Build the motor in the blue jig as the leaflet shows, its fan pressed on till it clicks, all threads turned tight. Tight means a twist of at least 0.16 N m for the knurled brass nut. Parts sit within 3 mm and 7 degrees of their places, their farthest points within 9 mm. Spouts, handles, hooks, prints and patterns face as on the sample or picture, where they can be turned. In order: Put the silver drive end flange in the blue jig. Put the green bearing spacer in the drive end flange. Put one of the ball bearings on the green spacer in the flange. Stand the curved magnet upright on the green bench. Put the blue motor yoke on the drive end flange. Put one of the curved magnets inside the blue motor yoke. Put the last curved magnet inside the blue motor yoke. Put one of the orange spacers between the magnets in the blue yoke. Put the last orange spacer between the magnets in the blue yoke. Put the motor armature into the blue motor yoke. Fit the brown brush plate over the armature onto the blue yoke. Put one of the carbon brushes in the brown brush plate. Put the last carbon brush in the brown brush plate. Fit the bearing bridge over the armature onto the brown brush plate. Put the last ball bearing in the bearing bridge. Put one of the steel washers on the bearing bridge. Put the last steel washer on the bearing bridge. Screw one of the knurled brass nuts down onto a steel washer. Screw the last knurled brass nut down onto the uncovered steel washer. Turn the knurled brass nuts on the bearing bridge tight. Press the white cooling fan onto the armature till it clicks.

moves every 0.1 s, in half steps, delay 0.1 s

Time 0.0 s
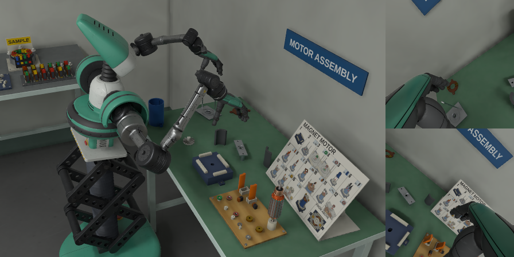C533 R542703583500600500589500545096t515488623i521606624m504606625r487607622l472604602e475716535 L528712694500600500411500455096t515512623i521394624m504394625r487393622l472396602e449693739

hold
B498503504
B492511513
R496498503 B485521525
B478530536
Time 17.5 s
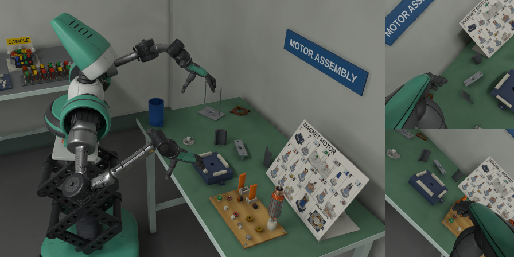C533 R501749556500600500582500557096t516477618i521616618m504617619r488617616l472613596e412742521 L514712652500600500401500484096t514526616i521382618m504382618r487385617l472391599e452693719

Li500494494m500492494r500490492
Lt500501498
Ll499497497
L501502506502502500500t500495505i500508506m500508506r500507506l502506507
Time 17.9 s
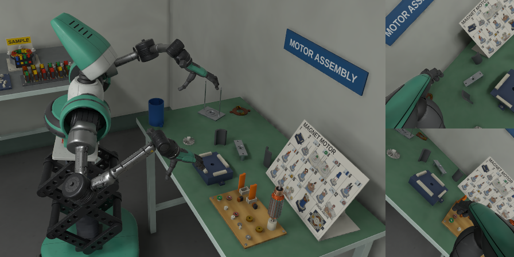C533 R501749556500600500582500557096t516477618i521616618m504617619r488617616l472613596e412742521 L514712652500600500401500484096t515536606i521371608m504370609r487370605l470376585e452693719

L503504518506504499500t500489509i500513510m500513510r500512510l502510511
L509510537514510497500t500489509i500512509m500512509r500512509
L513516559521516494500t500492506i500505504m500505504r500506504
L517522574525520493500t500497502i500501500m500501500r500502502
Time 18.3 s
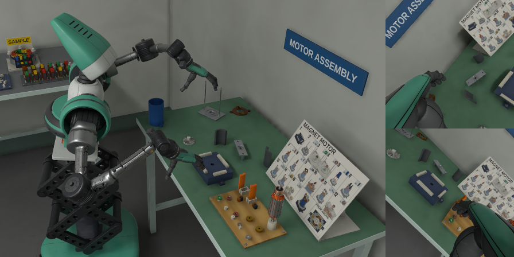C533 R501749556500600500582500557096t516477618i521616618m504617619r488617616l472613596e412742521 L516713656501600505401501488096t515527615i521382616m504381618r487380614l471385594e451694722

L518526580529520492500t500492503i500507503m500505501
L520526582531522492500t500504497i500501501m500501501
L520526582531522492500t500501500
L518526582529522492500t500492503i500503501m500502501
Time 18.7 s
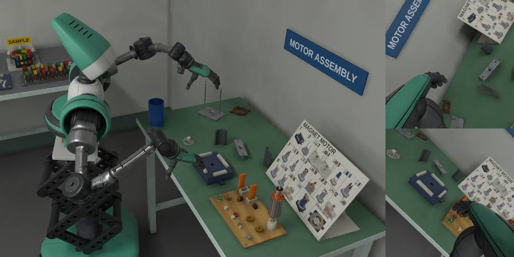C533 R501749556500600500582500557096t516477618i521616618m504617619r488617616l472613596e412742521 L520718674509596525400508504096t515521618i521387619m504385619r487382616l472386595e447696733

L518528582529522492500t500501500i500499500m500499500
L518528584529522492500t500502499i500498499m500499499
L518528584531522492500m500498499
L518526584531522492500
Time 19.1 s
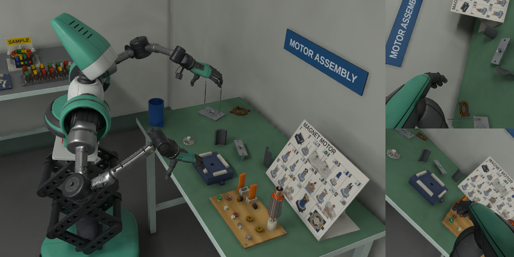C533 R501749556500600500582500557096t516477618i521616618m504617619r488617616l472613596e412742521 L525724692521588543403511523096t515522618i521385619m504384620r487382616l472386595e441700744

L518528584529522492500
L516528584529522492500
L516528584531522492500
L518528584531522492500
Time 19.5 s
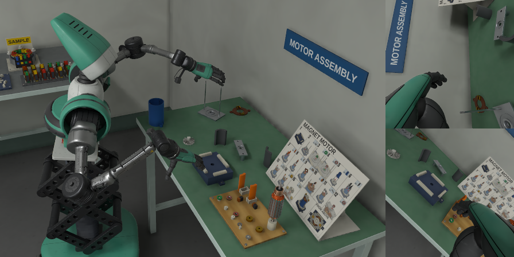C533 R501749556500600500582500557096t516477618i521616618m504617619r488617616l472613596e412742521 L530730711534575557410510541096t515523617i521384618m504383619r487382616l472386595e432704754

L518530584529522492500e455494529
Re500500500 L518528582529522492500e453456519
L516524580529520492500e459446510
L513524565521516494500e471462506
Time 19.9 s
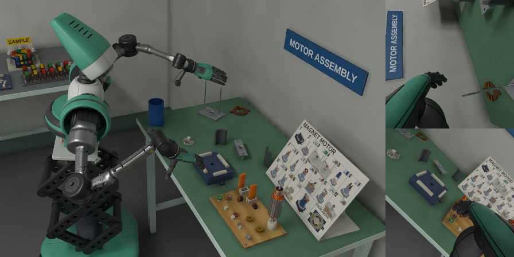C533 R501749556500600500582500557096t516477618i521616618m504617619r488617616l472613596e412742521 L535735729548559565418504557096t515523617i521384618m504383619r487382616l472386595e422702760

L505528538512510498500
L503522514
hold
L500500500
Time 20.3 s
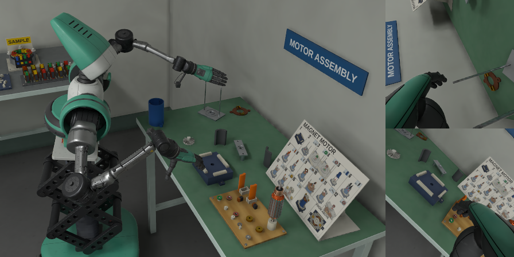C533 R501749556500600500582500557096t516477618i521616618m504617619r488617616l472613596e412742521 L537740738555550567423500564096t515523617i521384618m504383619r487382616l472386595e419699761

hold
hold
hold
L500510500
L502520498
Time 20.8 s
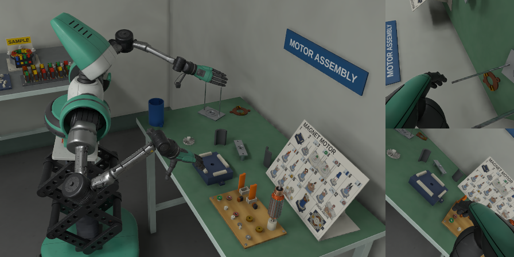C533 R501749556500600500582500557096t516477618i521616618m504617619r488617616l472613596e412742521 L537740739555550567423500564096t515523617i521384618m504383619r487382616l472386595e418699761

L502534498
L502542498
L500542498
L500536498
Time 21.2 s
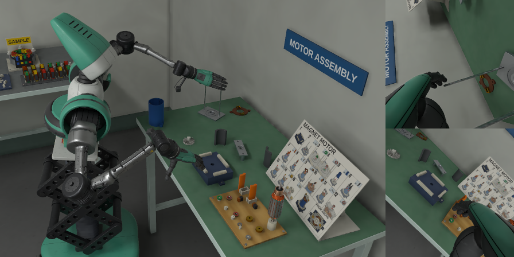C533 R501749556500600500582500557096t516477618i521616618m504617619r488617616l472613596e412742521 L537747738555550567423500564096t515523617i521384618m504383619r487382616l472386595e420701761

L500526498
L500514500
L500506500
hold
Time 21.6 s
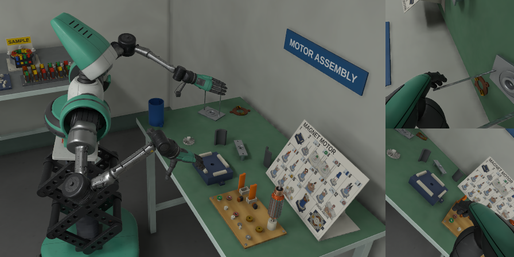C533 R501749556500600500582500557096t516477618i521616618m504617619r488617616l472613596e412742521 L537753738555550567423500564096t515523617i521384618m504383619r487382616l472386595e421704761

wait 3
Lt500497502i500502502m500503502r500505502l500503502
Lt500495503i500505503m500505503r500507504l500505504
Li500506503m500505503
Li500506503m500505503r500505503l500505504
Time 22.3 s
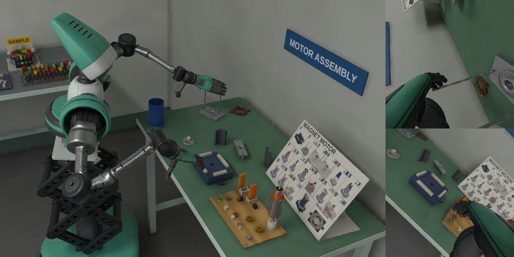C533 R501749556500600500582500557096t516477618i521616618m504617619r488617616l472613596e412742521 L537753738555550567423500564096t515520619i521386619m504386621r487387618l472389597e421704761

Lt500494503i500504503m500505503r500506502l500504503
Li500503503m500505503r500506502l501507504
Lt500497502i500506503m500505502
Lt501500499i500502501m500505501r500506500l500503502
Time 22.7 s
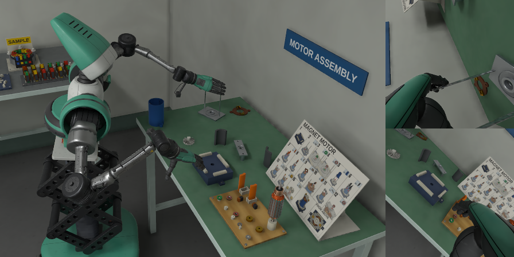C533 R501749556500600500582500557096t516477618i521616618m504617619r488617616l472613596e412742521 L537753738555550567423500564096t514516621i521391623m504392625r488394621l472395602e421704761

Lm500505500r500501500l500499500
Lm500504500r500499500
Lm500504500l500502501
Lt500501500m500505500l500504502
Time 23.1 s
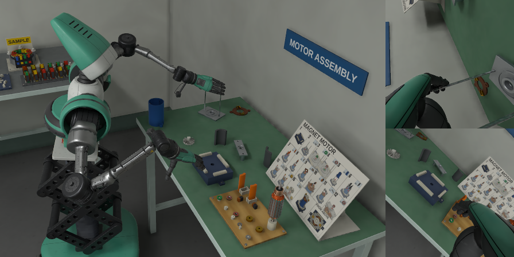C533 R501749556500600500582500557096t516477618i521616618m504617619r488617616l472613596e412742521 L537753738555550567423500564096t515517620i521392623m504398625r487396621l472397603e421704761

Lm500505500l500504502
Li500502501m500499500
Lt500492502i500506502m500501500r500501500
Lt500484504i500510503m500503500r500502501
Lt500479504i500512503m500505500r500503501
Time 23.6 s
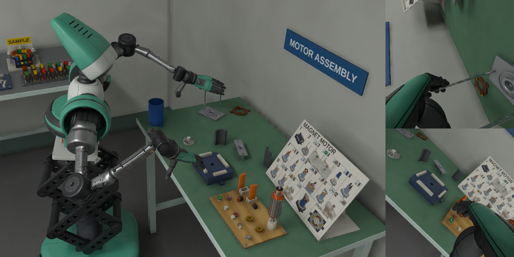C533 R501749556500600500582500557096t516477618i521616618m504617619r488617616l472613596e412742521 L537753738555550567423500564096t516515621i521394624m504402625r487396622l473404606e421704761

Lm500506500
L500500500i499513504
Li499514504m500506500
hold
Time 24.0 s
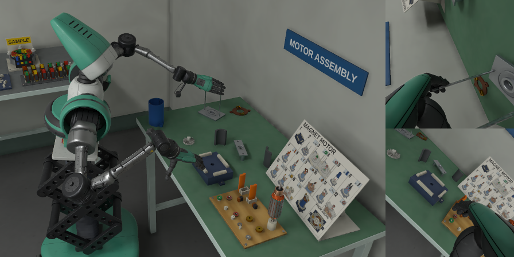C533 R501749556500600500582500557096t516477618i521616618m504617619r488617616l472613596e412742521 L537753738555550567423499564096t515513622i521393624m504402625r487396622l473404606e421704761

L500498500
L500488500
L500474500
L498448500502502498500t498483504
L498426498502506498500t495483503
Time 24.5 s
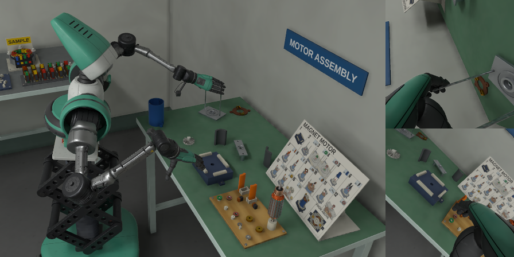C533 R501749556500600500582500557096t516477618i521616618m504617619r488617616l472613596e412742521 L537751738555550567423499564096t518513622i522394624m504402625r487397622l473404606e421703761

L497406486500508498500e484440491
L497400472500510500500e487408474
L495416442500510500500e498420468
L496448415500510500500e511452471
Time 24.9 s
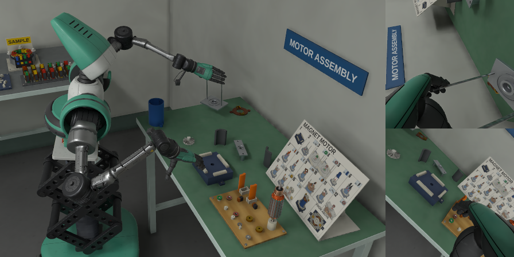C533 R501749556500600500582500557096t516477618i521616618m504617619r488617616l472613596e412742521 L537734735559550563427500568096t517514622i522394624m504403625r487397622l473404606e418691759

L496474397500510500500e527472470
L497490393500510500500e534478467
L497498391500510500500e540484464
L497498389500510498500e541484459
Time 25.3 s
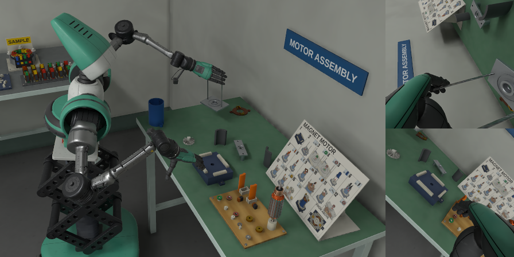C533 R501749556500600500582500557096t516477618i521616618m504617619r488617616l472613596e412742521 L536727715564550559432499574096t516513622i522394624m504403625r487397622l473404606e422683752

L495500389500510498500
L495498391500510500500t497484503i497515504m501505501r502501500
L495498391500510500500
L495498391500510500500
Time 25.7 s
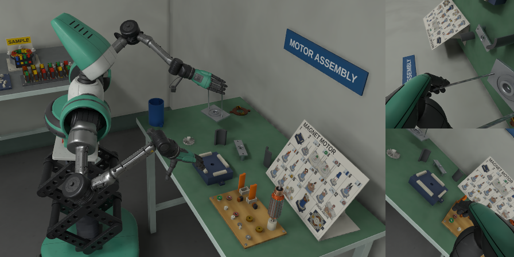C533 R501749556500600500582500557096t516477618i521616618m504617619r488617616l472613596e412742521 L536728691568550554438500578096t516513622i522394624m504403625r487397622l473404606e431680743

L495500391500510500500
L497504391500508500500t501482503i500511500m500509499r499501500l500502501
L497506393500508500500t502486503i501508499m500509499l500506502
L497504413500508500500t501503499i501490498m499502500r499503499l500504502
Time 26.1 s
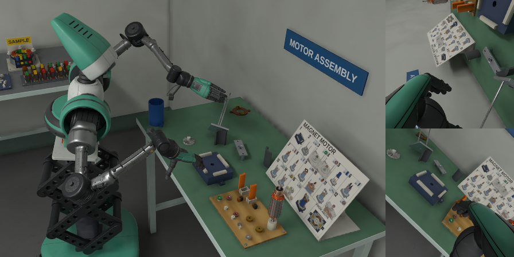C533 R501749556501600500582500557096t516477618i521616618m504617619r488617616l472613596e412742521 L535728667571550550443500582071t514496626i520411628m505410626r489398622l473404607e440678730

L498502458t500511497i501492498m499504500l500503501
Lt500511497m500505500r500504500l500507501
L499498504t500502499i500500499r500505500
L498500502500500500500t500496500i500503500m500505500r500505500l500506500
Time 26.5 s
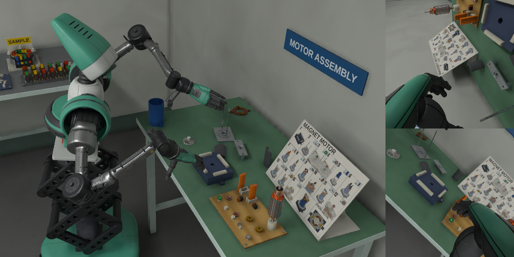C533 R501749556500600500582500557096t516477618i521616618m504617619r488617616l472613596e412742521 L534728656573550548446499584073t515499625i521406626m504417625r488402621l473411609e443678722

L500500498t500495500i500504500m500505500r500505500l500504500
Lt500496500m500505500r500505500l500505500
Lt500496500i500503500m500505500r500505500l500505500
Lt500496500i500504500m500505500r500505500l500504500
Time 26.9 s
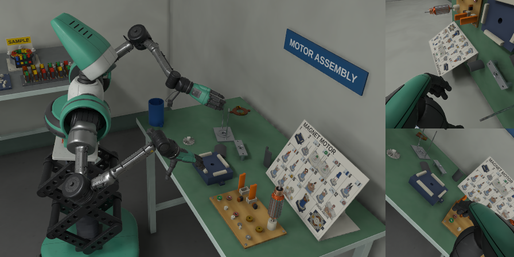C533 R501749556500600500582500557096t516477618i521616618m504617619r488617616l472613596e412743521 L534728656573550548445499584064t515495624i521410626m504423625r488409622l473419609e443678722

Lt500496500m500505500r500505500l500505500
Lt500496500i500504500m500505500r500505500l500505500
Lt500495500i500504500m500505500r500505500l500505500
Lt500495500i500504500m500505500r500505500l500505500
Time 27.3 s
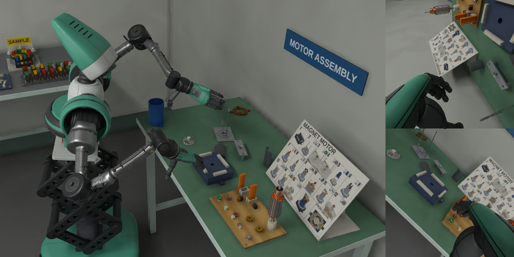C533 R501749556500600500582500557096t516477618i521616618m504617619r488617616l472613596e412743521 L534728656573550548446499584054t515490624i521414626m504430625r488415622l473426609e443678722

Lt500495500i500504500m500505500r500505500l500505500
Lt500495500i500505500m500505500r500505500l500505500
Lt500495500i500505500m500505500r500505500l500505500
Lt500495500i500505500m500505500r500505500l500505500
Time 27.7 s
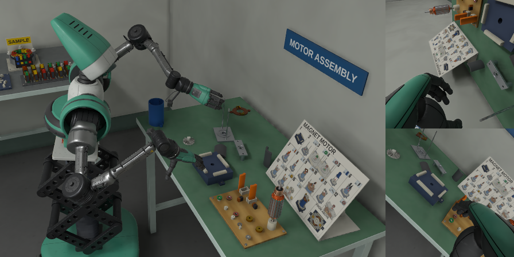C533 R501749556500600500582500557096t516477618i521616618m504617619r488617616l472613596e412743521 L534728656573550548446499584042t515484624i521420626m504436625r488422622l473432609e443678722

Lt500495500i500506500m500505500r499505500l500505500
Lt500495500i500506500m500505500r499505500l500505500
Lt500495500i500506500m500505500r500505500l500505500
Lt500495500i500506500m500505500r500505500l500505500
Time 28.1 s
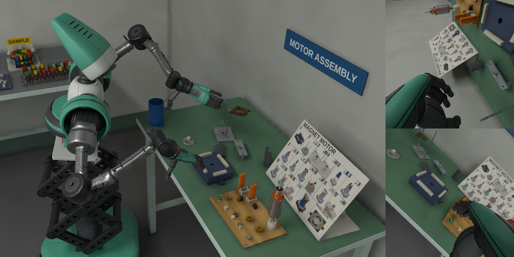C533 R501749556500600500582500557096t516477618i521616618m504617619r488617616l472613596e412743521 L534728656573550548446499584029t515478625i521427626m504442625r487428622l472438609e443678722

Lt500494500i500506500m500505500r500505500l500505500
Lt500494500i500506500m500504500r500505500l500505500
Lt500494500i500506500r500505500l500504500
Lt500494500i500506500r500505500
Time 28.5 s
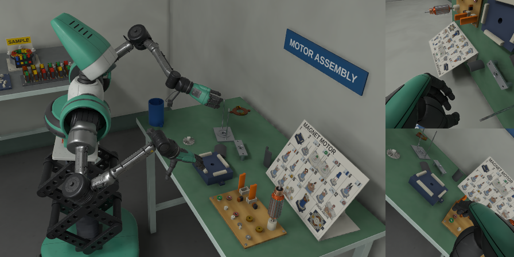C533 R501749556500600500582500557096t516477618i521616618m504617619r488617616l472613596e412743521 L534728656573550548446499584015t515472625i521434626m504448626r487434622l472445609e443678722

Lt500494500i500506500r500505500
Lt500494500i500507500r500505500
L500500502t500499500i500501500m500491500r500501500l500494500
L504502511500504500500t500507500i500493500m500487500r500494500l499487500
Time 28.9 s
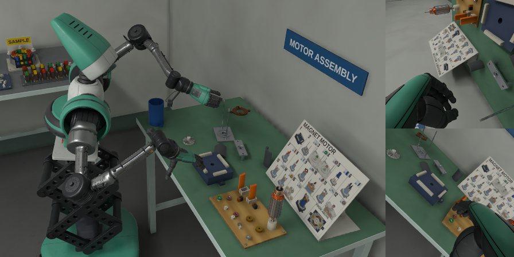C533 R501749556500600500582500557096t516477618i521616618m504617619r488617616l472613596e412743521 L534728656573550548446499584004t515464625i521442626m504449626r487441622l472447609e443678722

L511506526500510498500t500513500i500486500m500486500r500487500l500483500
L524514550501518496500t500517500i500483500m500483500l501481500
L537522572503528495500t500518500i500483500m500481500r501488500l500484500
L546528591503534493500t500518500i500483500m500480500r500486500l500482499
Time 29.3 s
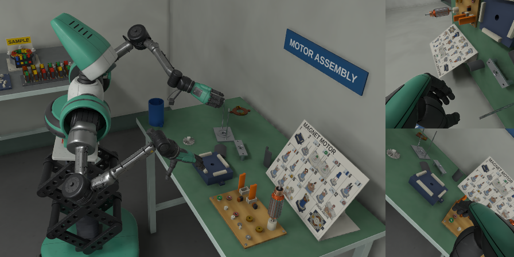C533 R501749556500600500582500557096t516477618i521616618m504617619r488617616l472613596e412743521 L537730661577548542452500588030t515476625i521430626m504432625r487430622l472429610e442680728

L550530598501536494500t500518500i500483500m500482500r500484501l500483498
L549530594501536494500t500518499i500483499m500483499r500480500l501484496
L543524583503532493500t500517499i500483499m500483500r500482499l500487494
L527526556501522496500t500517496i500484496m500483498r500480497l500487493
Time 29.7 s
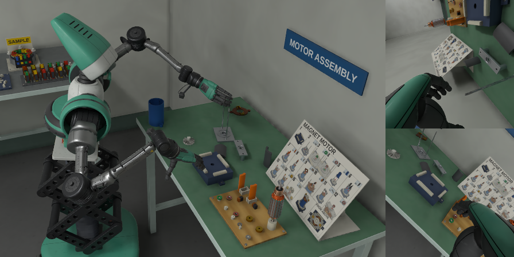C533 R501749556500600500582500557096t516477618i521616618m504617619r488617616l472613596e412743521 L548736680587544522476500597076t515499625i521407626m504408625r488411623l472406607e437688742

L513524526500512498500t500516494i500484494m500483495r500480494l500485490
L505516507t500514492i500485491m500485492r500486494
Lt498510494m500489494r500489494
Lt497507496l500496497
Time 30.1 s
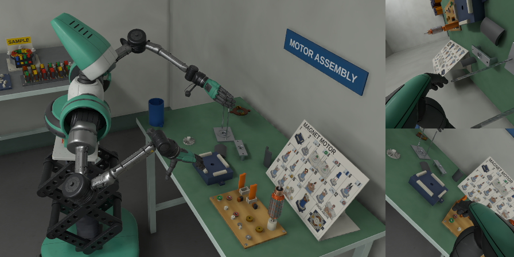C533 R501749556500600500582500557096t516477618i521616618m504617619r488617616l472613596e412743521 L552741687590542512487500599096t515520619i521386620m504386620r488386617l473391599e437692744

Lt500504498i500498499m500498499l500496497
Lt502501499l499496497
Ll499496496
L498504500
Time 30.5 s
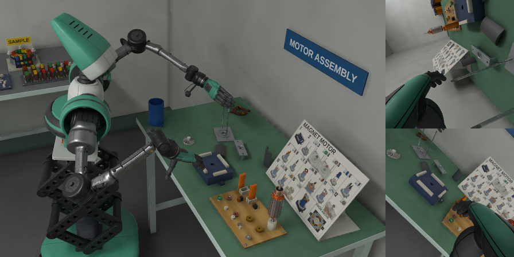C533 R501749556500600500582500557096t516477618i521616618m504617619r488617616l472613596e412743521 L552741687590542512486500599096t514527615i521381616m504380617r487380614l473386596e437692744

L498512500
L498524500
L498538498
L498544498
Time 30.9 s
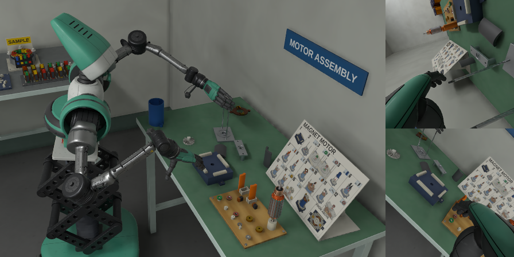C533 R501749556500600500582500557096t516477618i521616618m504617619r488617616l472613596e412742521 L552743687590542512486500599096t516526615i521381616m504380617r487380614l473386595e438694745

L498540498
L498532500500498500500
L500520500
L500510498
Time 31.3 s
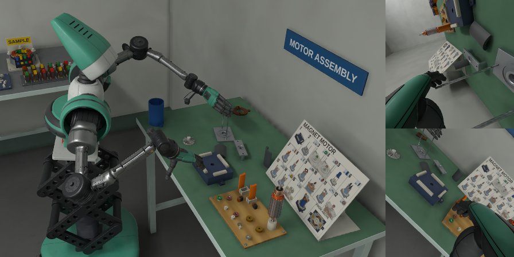C533 R501749556500600500582500557096t516477618i521616618m504617619r488617616l472613596e412743521 L552752687590542513486500599096t516526615i521381616m504380617r487380614l473386595e439703747

hold
L498502500
hold
hold
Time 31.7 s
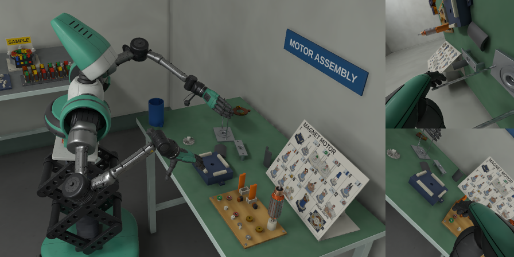C533 R501749556500600500582500557096t516477618i521616618m504617619r488617616l472613596e412743521 L552753687590542513486500599096t516526615i521381616m504380617r487380614l473386595e439704747

Lt500496502i500505503m500505503r500505503l499512509
Lt500495503
Li500505503m500505503r500505503l500509506
Lt500497502i500504503m500505503r500504503l500504502
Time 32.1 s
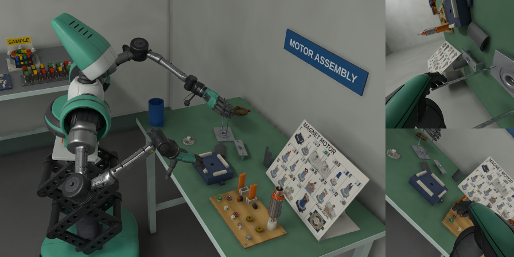C533 R501749556500600500582500557096t516477618i521616618m504617619r488617616l472613596e412743521 L552753687590542513486500599096t515522617i521385618m504385620r488384616l472398604e439704747

Lt500497501m500505503r500504503l500504502
Lt500497502i500504503m500505503r500504503l500503501
Li500505503m500505502r500505503l500499499
Lt500496503i500507503m500505502r500506502l500501500
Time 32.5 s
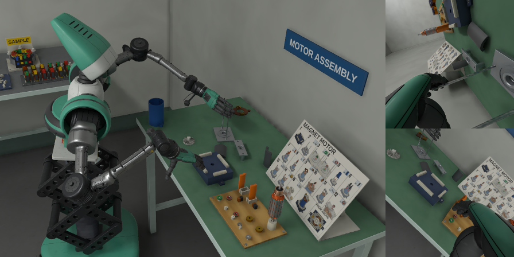C533 R501749556500600500582500557096t516477618i521616618m504617619r488617616l472613596e412743521 L552753687590542513486500599096t515518620i521389622m504391624r488389620l472403606e439704747

Lt500494503i500502501m500504501r500506501l500495498
Lt500495502i500501500m500504501r500505500l500495498
Lt500497501m500506500l500497498
Lr500500501l500501501
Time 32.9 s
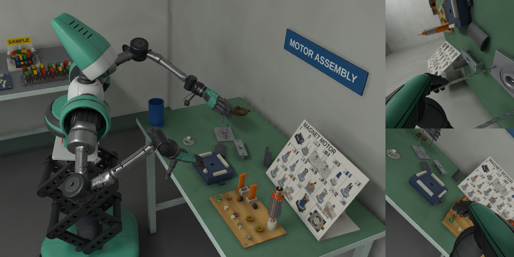C533 R501749556500600500582500557096t516477618i521616618m504617619r488617616l472613596e412743521 L551753687590542513486500599096t515517621i521391623m504396625r488395621l472397603e439704747

Lm500505500r500500501l500501500
Lm500506500l500499500
Lm500506500r500501500
Lt500492503i500502501m500500501l500502501
Lt500484505i500506502m500501501r500502501l500504502
Lt500476506i500510503m500504501r500503501
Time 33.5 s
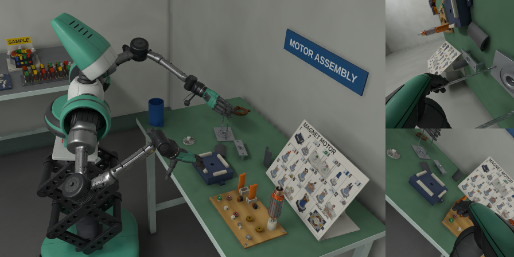C533 R501749556500600500582500557096t516477618i521616618m504617619r488617616l472613596e412743521 L552753687590542513486500599096t515517621i521392623m504403625r487395621l472398604e439704747

Lt500476505i499511503m500507500r500504501
hold
Li499511503m500507500r501504501l500501501
Lt500484501i500510503m500508500r500501500l501505502
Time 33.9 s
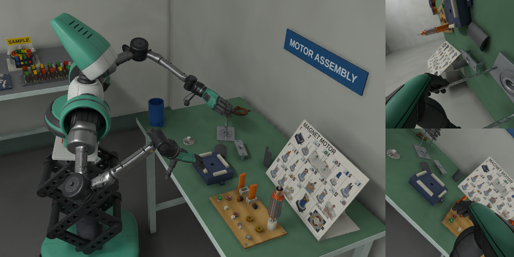C533 R501749556500600500582500557096t516477618i521616618m504617619r488617616l472613596e412743521 L551753687590542513485500599081t515499626i521399625m504407625r487397622l472401605e439704747

Li500510502m500508499r500501500l501507503
Lt501492499
L500500502t501496499i500507500m500503500r500501500l500504502
Lt500497499i500505500m500503500l500503501
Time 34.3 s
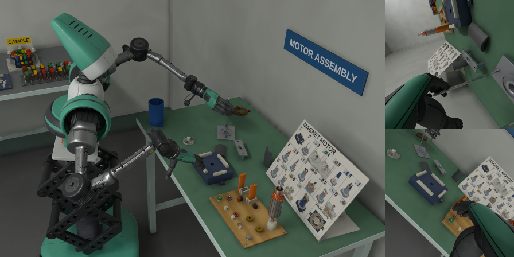C533 R501749556500600500582500557096t516477618i521616618m504617619r488617616l472613596e412743521 L552753686590542513486500599057t515483627i520408627m504415625r488399622l473407608e439704747

Lt500496498i500506499m500505500
Lt500502499i500501499m500499500r500498499l499498499
Lt498522499i501485497m500482499r500490496l499485493
Lt498538495i500476494m500471497r500484493l499477488
